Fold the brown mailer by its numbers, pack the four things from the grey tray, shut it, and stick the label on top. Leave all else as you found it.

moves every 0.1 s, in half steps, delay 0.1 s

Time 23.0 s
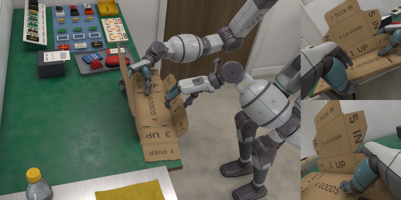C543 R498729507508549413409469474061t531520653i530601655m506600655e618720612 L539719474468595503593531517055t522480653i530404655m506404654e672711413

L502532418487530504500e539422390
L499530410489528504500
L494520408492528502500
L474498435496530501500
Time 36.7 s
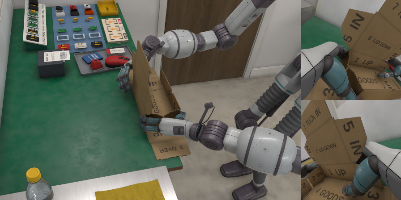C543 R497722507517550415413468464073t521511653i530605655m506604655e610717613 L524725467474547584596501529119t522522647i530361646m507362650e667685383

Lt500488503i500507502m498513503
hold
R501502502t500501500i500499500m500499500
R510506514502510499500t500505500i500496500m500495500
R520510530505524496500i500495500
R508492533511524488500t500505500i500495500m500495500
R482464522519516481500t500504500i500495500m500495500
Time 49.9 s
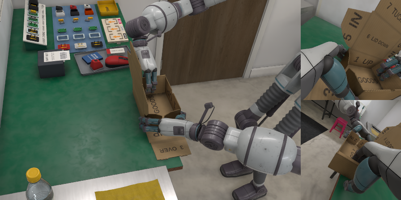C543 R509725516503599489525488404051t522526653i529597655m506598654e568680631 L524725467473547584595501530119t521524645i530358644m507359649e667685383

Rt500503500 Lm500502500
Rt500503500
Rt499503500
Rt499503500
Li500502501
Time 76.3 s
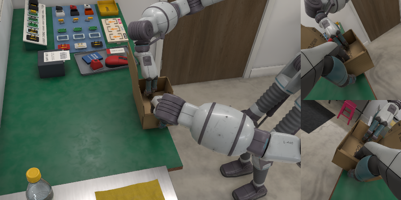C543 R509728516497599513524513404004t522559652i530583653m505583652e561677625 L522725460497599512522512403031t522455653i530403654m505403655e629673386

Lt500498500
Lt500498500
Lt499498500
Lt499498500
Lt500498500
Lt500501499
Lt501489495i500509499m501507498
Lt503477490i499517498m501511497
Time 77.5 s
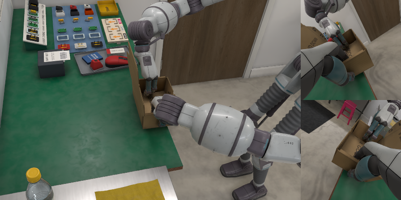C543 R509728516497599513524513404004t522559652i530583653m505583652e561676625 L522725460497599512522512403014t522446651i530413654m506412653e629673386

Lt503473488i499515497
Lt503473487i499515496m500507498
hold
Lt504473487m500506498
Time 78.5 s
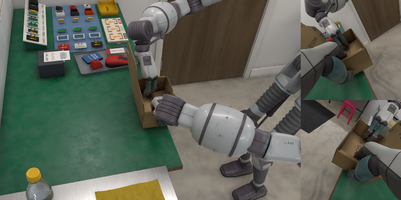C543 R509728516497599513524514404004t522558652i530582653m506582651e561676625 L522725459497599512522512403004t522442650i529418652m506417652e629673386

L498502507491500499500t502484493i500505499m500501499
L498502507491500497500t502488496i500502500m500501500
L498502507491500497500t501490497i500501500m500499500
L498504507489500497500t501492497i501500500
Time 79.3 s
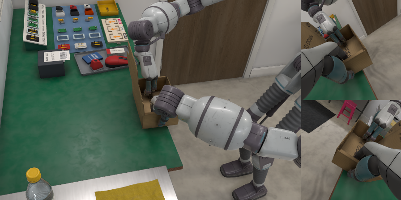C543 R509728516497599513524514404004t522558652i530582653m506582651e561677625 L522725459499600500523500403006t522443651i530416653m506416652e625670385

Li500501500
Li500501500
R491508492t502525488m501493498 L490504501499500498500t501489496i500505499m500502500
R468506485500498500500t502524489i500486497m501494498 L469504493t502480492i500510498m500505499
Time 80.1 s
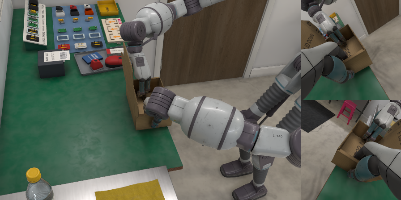C543 R498727513497599513526514404004t522558652i530582654m506582652e555674616 L513725456500600500524500403004t522441651i530417653m506417652e618670390

R444502475501498502500 L447502483500498500500
R444500475499498503500i500488497 L446502481498496501500i500511497
R454500479501496502500 L456502486
L477502493
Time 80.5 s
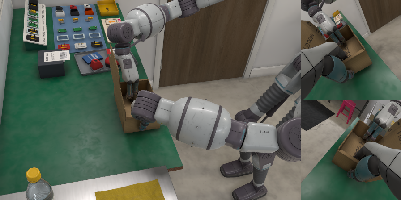C543 R486727509497599513527514405004t522558652i529582653m506582652e550672606 L502725452501600500526500403004t522441651i529417653m505417653e610668394

R496500495
hold
R501500497 L499502503500500500500
L499502503
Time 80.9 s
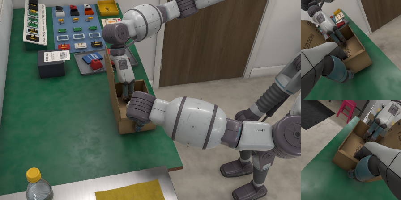C543 R485727508496599514528514405004t522558652i530582654m506582652e550672605 L500725451500600500526500403004t522441651i529417653m505417653e610668395

Rt501513495i500493498m500497499 Lt501489496i500506499m501504499
Rt500501500i500499500m500499500 Lt500499500i500501500m500501500
Rt500499500i500501500m500501500 Lt500501500i500499500m500499500
hold
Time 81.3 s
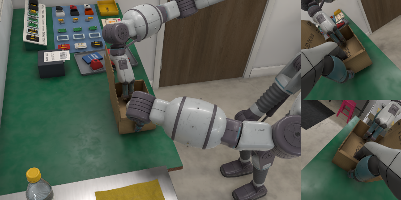C543 R485727508496599514528514405006t522556653i530583654m506582652e550672605 L500725452500600500526500403006t521443652i530417653m506416653e610668395

Rt500501499i500501500m500502500 Lt500500499i500499500m500499500
Rt500500499i500502500m500502500 Lt500500499i500498500m500498500
Rt500497499i500506500m500505500 Lt500503499i500495500m500495500
Rt500486500i500512501m500510502 Lt500513501i500492501m500493501
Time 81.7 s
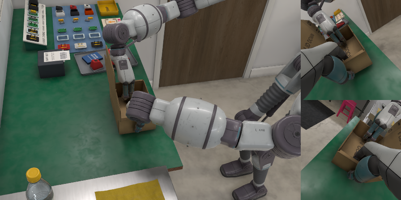C543 R485727507496599514528515405010t522554653i530584653m506585652e550672605 L500725452500600500526500403010t521445651i530415653m505414653e610668395

Rt500476500i500518501m500513502 Lt500521501
Rt500474501i500522501m500514502 Lt500520502
Rt500478501i500524500m500513501 Lt500512501m500500501
Rt500484500i500525498m500513500 Li500501501m500502501
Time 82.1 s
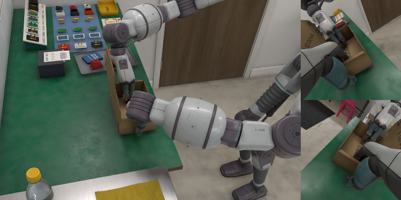C543 R485727508496599514528514405055t521527653i530603655m506602654e550672605 L500725452500600500526500403038t521466653i530408654m505408654e609668395

R500508500500500500500t500487500i500525497m500512500 Li500502500
Rt500488500i500523496m500512500 Lm500503500
Rt500488500i500518496m500515500 Li500503500m500503500
Rt500489500i500505501m500520500
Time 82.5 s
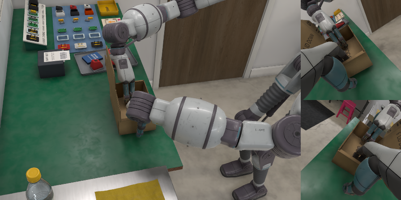C543 R485727507496599513528513405086t521513653i530630651m506610654e550672605 L500726452500600500526500403037t521468653i530410654m505411655e610668395

Rt500489500i500494504m500523499 Li500503500m500503500
Rt500490500i500493504m500524499 Li500503500
Ri500495502m499523498 Li500503500m500503500
Ri500498501m499518499 Li500503500
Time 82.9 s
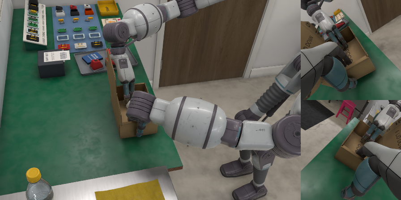C543 R485726507496599512528513405110t521500653i530629654m506630653e550672606 L500725452500600500526500403034t521468653i529413655m505414655e610668395

Li500503500
Ri500498500m500505500
Ri500498500m500500501
Ri500497500m500496501 Lt501498501
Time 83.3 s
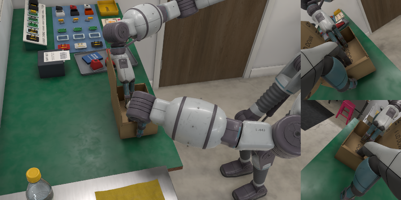C543 R485726507496599511528512405116t521498653i530625655m506643652e550672606 L500725452500600500526500403032t521468653i529416655m506416655e610668395

Rm500494502
Ri500498500m500491502
Ri500498500m500490502
Ri500497500m500488502 Lt500498499
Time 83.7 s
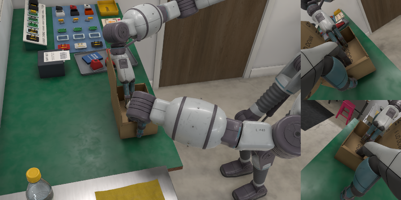C543 R485726507496599511529512405114t521498653i530622655m505641653e550672605 L500725451500600500526500403031t521468654i529416655m506416655e610668395

Ri500497500m500487502
Ri500497500m500486503 Lt500500499
Rm500487503 Lt500501500
Rm501488503
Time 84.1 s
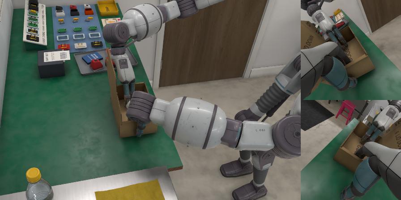C543 R485726507496599511529512405108t521498653i529618655m505634653e550672605 L500725452500600500526500403029t522466653i529416655m506416655e610668395

Rm501488502 Lt500501500
hold
hold
hold
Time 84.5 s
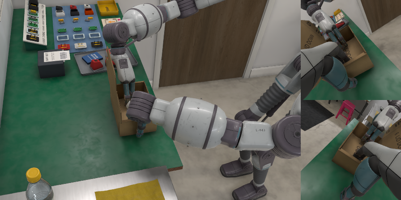C543 R485726507496599511529512405104t521498653i529618655m506626654e550672606 L500725452500600500526500403031t521467653i529416655m506416655e610668395

R499510504
Rm500498502
R499502503501502497500m500500501 L497494503
R499486498490504495500m499502501 L494478514500502500500e491488499
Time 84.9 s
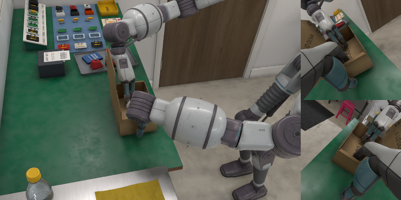C543 R485726507497600510528510404103t521498653i529618655m506624656e550672606 L500724452500600500526500403031t521467653i529417655m506416655e609668395

R503464495484506495500m499503500 L496454522e489478493
R510440497486506496500m500504499 L510422518
R518420499491504499500m500503499 L524408509503496501500
R525404499496502499500m500501499 L529416499507488502500
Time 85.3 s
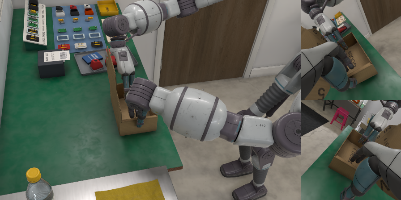C543 R487714506500600500525500403105t521498653i529618655m506628655e551672610 L501710456499600500526500403031t521468653i529417655m506416655e609663391

R519416521499508498500m500499499 L529440487509478503500
R499456565501518497500m500498500e514478567 L525466480514470504500
R481492602499526498500m500498500e529486587 L524486476516468505500
R476500612499528498500m500497500 L522490476514466506500
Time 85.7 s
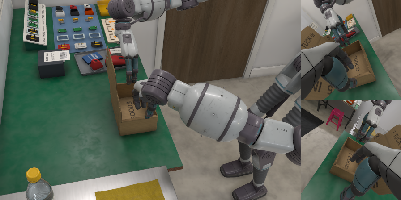C543 R487703521500600500510500401104t521498653i529618655m506626655e554667623 L507701451495599510548511413031t521468653i529417655m506416655e622663383

R476500604500530500500m500497500 L522490476514466506500
R468498594500532500500m500497500 L521486475515466508500
R459504584500534500500m500497500 L523490474515466508500
R452506574502536499500m500497500 L522490476514466506500e570494470
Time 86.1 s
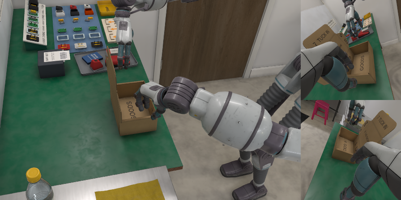C543 R481702539500600500489500401102t521498653i529618655m506623654e562666638 L511698447487598517565521427031t521467653i529417655m506416655e637664376

R446508563502536499500m500497500 L522490476514468506500
R442512556500536500500m500497500 L520488477514468506500
R439514548500534500500 L520490477516466505500
R438510542501534502500m500498500 L518486478516466505500
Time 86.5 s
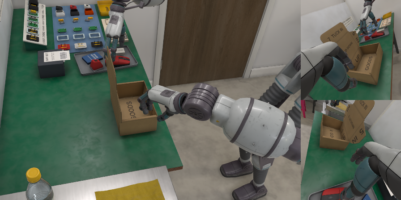C543 R469704551501600500463500407101t521498653i529618655m506619654e564664642 L515695442478595523580531449031t521468653i529417655m506416655e651662371

R437510540503536501500e497492503 L514486479518468503500
R437514540503536501500e494492500 L510484478517468501500
R435514541501536502500 L506484477516468499500
R435512541501536502500 L502482480518468497500
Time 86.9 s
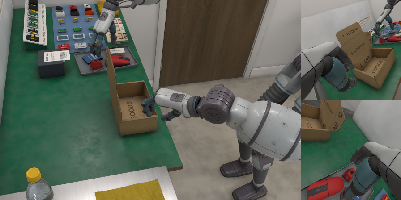C543 R455707560501600500440500420100t521498653i529618655m506618654e563663642 L518691438471591529590536474031t521468653i529417655m506416655e660662369

R437510540501536502500 L500482481519468494500
R437512538501534502500 L495480478521470494500
R449512530503528501500 L492480480522472491500
R473506515 L486478481522472491500
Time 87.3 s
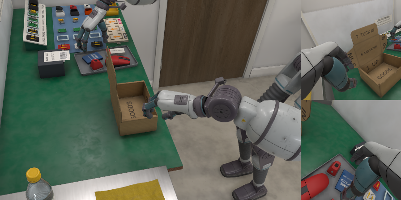C543 R442709569501600500421501439100t521498653i529618655m506618654e560663639 L516686433469587538595532504031t521468653i529417655m506416655e663665370

L482478483522472489500
R500500500501500502500 L480476483523474487500
L478476484523476487500
L478478484523476487500
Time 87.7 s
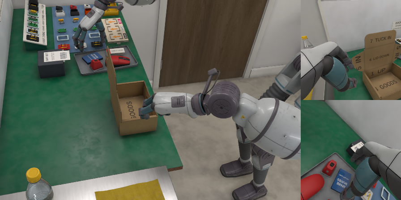C543 R441709570500600500421500439100t521498653i529618655m506618654e560663638 L512681430469583546595522524031t521467653i529417655m506416655e659669373

L481482487520480490500
L489490493511490495500
hold
hold
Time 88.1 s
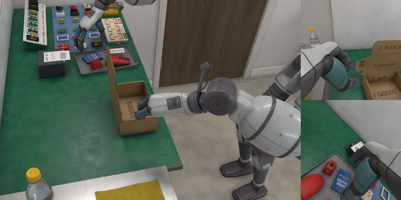C543 R441709570500600500421500439100t521498653i529618655m506618654e560663638 L510679429469580551593514535031t521468653i529417655m506416655e657670374

hold
hold
R500544500500502500500
R498582501500504500500
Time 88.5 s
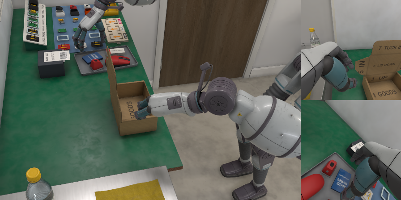C543 R441712570500600500421500439100t521498653i529618655m506618654e560664638 L510678429469580551593514534031t521467653i529417655m506416655e657670374

R500586500
R497554499
R500540500
R502532499
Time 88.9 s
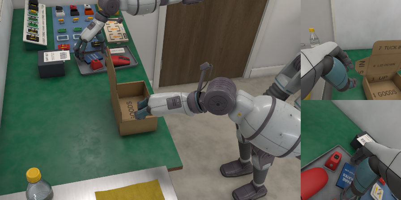C543 R441727570501600500420501440100t521498653i529618655m506618654e562669635 L510679429469581551593514534031t521468653i529417655m506416655e657670374

R500516500
R500508500
hold
hold
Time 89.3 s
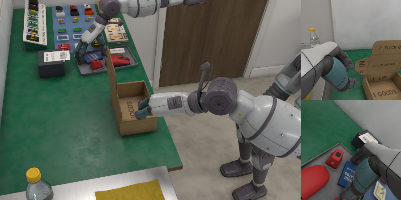C543 R441728570499600500420499440100t521498653i529618655m506617654e562670635 L510679429469581551593514534031t521468653i529417655m506416655e657670374

Rt500504500i500497500m500496501
Rt500505500i500496500m500494501
Rt500505500i500496500
Rt500505500i500496500m500495500
Rt500505500i500495500m500495500
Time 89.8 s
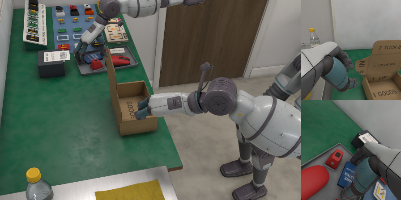C543 R441728569499600500420499440091t522503653i529613655m506615654e562670635 L510679429469580551593514534031t521467653i529417655m506416655e657670374

Rm500495500
R502506499t500505500i500495500m500495500
Rt500505500i500495500m500495500
Rt499500500i501500500m500495500
Rt500499500m500495500
Ri500501500m500495501
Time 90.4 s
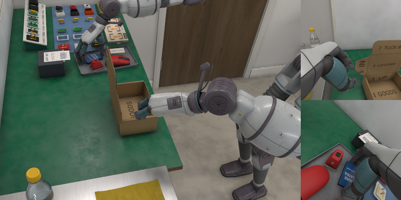C543 R441728570499600500420500440083t521506653i530609655m506610654e562670635 L510679429469581551593514534031t521468653i529417655m506416655e657670374

Rt500501500m500500501
Rt500507500i500496500m500499500
Rt501513500i500493500m500497500
Rt501516500i500490500m500495500
Rt501514500
Rt500515500i500489500m500493500
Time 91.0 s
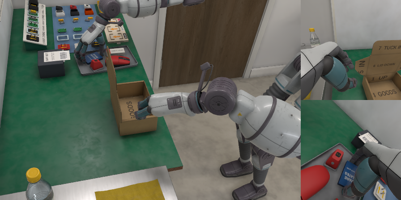C543 R441728569500600500420500440079t521509653i530608655m506609654e562670635 L510679429469580551593514534031t521468653i529417655m506416655e657670374

Rm500493500
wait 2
R501490502e498488507
R501466502
R498428501500498500500
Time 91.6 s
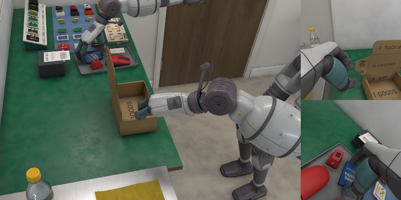C543 R441725570500600500420500440079t521509653i530607655m506608654e562668636 L510679429469581551593514534031t521467653i529417655m506416655e657670374

R503404497500494500500
R528412481500484500500
R554438465499474498500
R566470457499466498500
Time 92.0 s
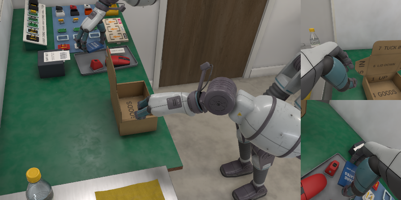C543 R447707566500600500427500432079t521509653i530607655m506608654e561663640 L510679429469580551593514534031t521468653i529417655m506416655e657670374

R567490454499464498500
R567500452499462498500
R567496452499462498500
R567494454499462498500
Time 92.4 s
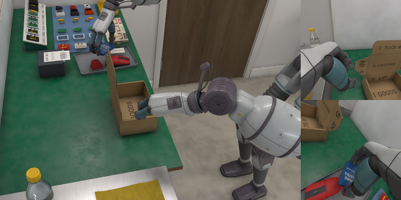C543 R462705554499600500451500413079t521509653i530607655m506608654e563664642 L510679429469581551593514534031t521467653i529417655m506416655e657670374

R568496456499462498500e501498502
R567496452499464498500
R565494446499464498500
R565498432499462496500
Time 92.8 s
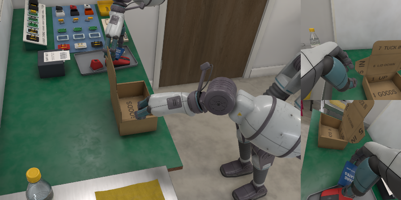C543 R475703545499600500474500404079t521509653i530607655m506608654e563664642 L510679429469581551593514534031t521468653i529417655m506416655e657670374

R559496419499464498500
R549498407499470498500
R538498400499474498500
R526500396499478498500
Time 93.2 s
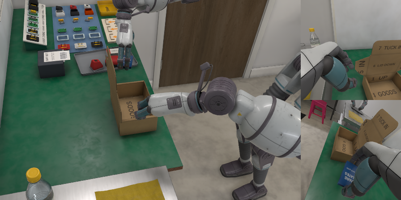C543 R486703523500600500499500400079t521509653i530607655m506608654e558668631 L510679429469581551593514534031t521468653i529417655m506416655e657670374

R520500395500482500500
R518500396500484500500e465504421
R518500396500484500500e467500420
R518498396500484500500
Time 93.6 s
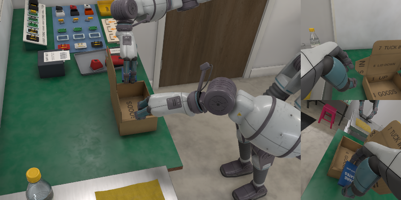C543 R490703500500600500512500401079t521509653i530607655m506608654e551669614 L510679429469581551593514534031t521467653i529417655m506416655e657670374

R519498394500482500500
R519498392498484501500t502515500i499490500
R518510396498486501500
R513548427500490500500
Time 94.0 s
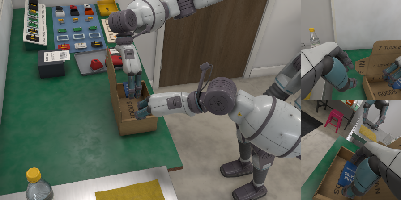C543 R493703480501600500522500402079t522508653i530607655m506608654e546669593 L510679429469581551593514534031t521468653i529417655m506416655e657670374

R508586464500494500500
R501602491e520534490
R499590503499498503500
R499562504
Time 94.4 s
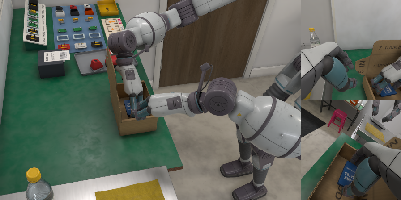C543 R494722475501600501525500403079t522508653i529607655m506608654e549675588 L510679429469581551593514534031t521467653i529417655m506416655e657670374

R503538501
R500514500t500515499
R501506502
hold
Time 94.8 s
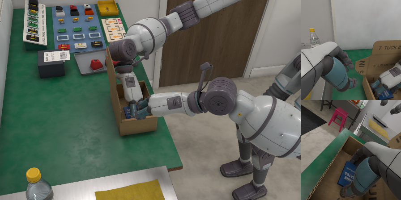C543 R494727475500600500526500403079t522508653i529607655m506608654e550677588 L510679429469581551593514534031t521468653i529417655m506416655e657670374

hold
Rt499511500i500493500m500496499
Rt500504500i500498500m500499500
Rt500499500i500501500m500501500
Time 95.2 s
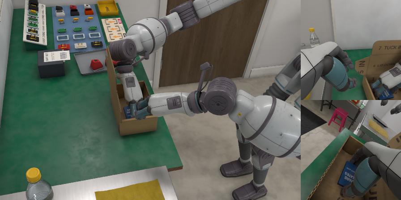C543 R494728475500600500526500403081t521508653i530608655m506609654e550677588 L510679429469581551593514534031t521468653i529417655m506416655e657670374

hold
Ri500501500m500501500
Rt501500500i500501500m500501500
Rt500498500i500503500m500503500
Rt500495500i500505500m500505500
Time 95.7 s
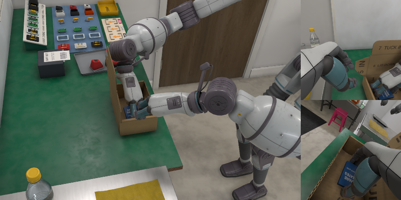C543 R494728476500600500526500403085t522506653i530610655m506611654e550677588 L510679429469581551593514534031t521468653i529417655m506416655e657670374

Ri500504500m500504500
Rt500498500i500501500m500501500
R500500500497500499500
R499494498488500495500
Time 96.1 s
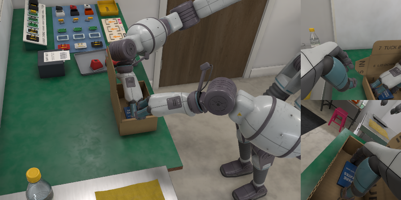C543 R494727475500600500526500403091t522502653i530614655m506614654e550677588 L510679429469581551593514534031t521468653i529417655m506416655e657670374

R501488497477500493500
R501486497469500493500
R502486499466500492500
R501486497465500490500
